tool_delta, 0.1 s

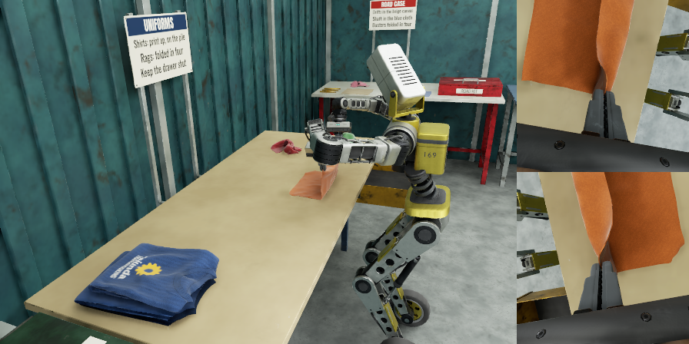R 350 651 1891, -8 94 -34, -92 6 40, 2. L 242 652 1642, 19 94 29, 91 -6 -40, 2. Base. Camera 1620, -2 37 93, 100 5 0

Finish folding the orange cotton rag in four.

R497520506499499500501 L499480506500500500498
